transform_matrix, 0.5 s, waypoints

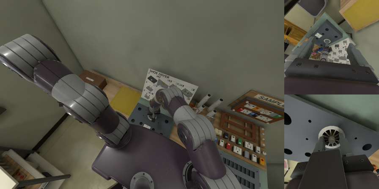R 354 114 72, 1 0 -100, 53 -85 0, 42. L 145 436 353, 25 -37 -90, 82 57 -1, 94. Base. Camera 3 34 967, 47 24 -85, 45 -89 0
right matrix: 0.848 0.530 0.007 0.354 0.530 -0.848 0.005 0.114 0.009 0.000 -1.000 0.072; gripper: 0.042
left matrix: -0.515 0.820 0.250 0.145 0.732 0.572 -0.369 0.436 -0.445 -0.007 -0.895 0.353; gripper: 0.094
base: 0.000 0.000 0.000

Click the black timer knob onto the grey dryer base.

right matrix: 0.792 0.610 0.004 0.338 0.610 -0.792 0.004 0.071 0.006 -0.001 -1.000 0.113; gripper: 0.050
